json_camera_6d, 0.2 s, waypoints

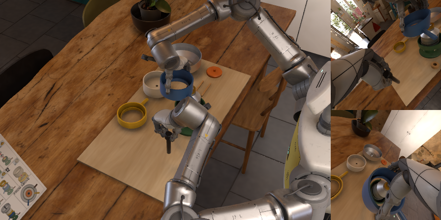R 37 -119 1628, 0 69 73, 47 -64 61, 104, tips 7 -26 126, 26 116 132, 7 120 130, -11 116 130. L 9 86 1427, 2 69 72, 71 50 -49, 20, tips 15 -30 134, 26 -66 136, 7 -66 135, -11 -47 60. Base. Camera 1396, -1 -69 -72
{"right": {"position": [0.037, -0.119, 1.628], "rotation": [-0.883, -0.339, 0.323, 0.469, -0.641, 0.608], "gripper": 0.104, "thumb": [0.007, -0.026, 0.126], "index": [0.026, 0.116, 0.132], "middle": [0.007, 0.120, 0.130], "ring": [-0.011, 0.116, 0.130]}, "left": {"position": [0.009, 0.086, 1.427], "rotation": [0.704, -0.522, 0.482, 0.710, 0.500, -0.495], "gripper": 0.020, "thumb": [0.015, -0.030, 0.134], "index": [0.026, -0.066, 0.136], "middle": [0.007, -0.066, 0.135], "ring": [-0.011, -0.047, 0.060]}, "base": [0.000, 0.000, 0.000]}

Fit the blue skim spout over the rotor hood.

{"right": {"position": [0.073, -0.130, 1.640], "rotation": [-0.792, -0.439, 0.426, 0.611, -0.579, 0.539], "gripper": 0.104, "thumb": [0.000, -0.009, 0.131], "index": [0.024, 0.096, 0.136], "middle": [0.008, 0.114, 0.131], "ring": [-0.010, 0.112, 0.131]}, "left": {"position": [0.010, 0.085, 1.427], "rotation": [0.704, -0.521, 0.483, 0.711, 0.500, -0.495], "gripper": 0.005, "thumb": [0.012, -0.051, 0.127], "index": [0.025, -0.056, 0.132], "middle": [0.006, -0.056, 0.131], "ring": [-0.011, -0.046, 0.060]}, "base": [0.000, 0.000, 0.000]}
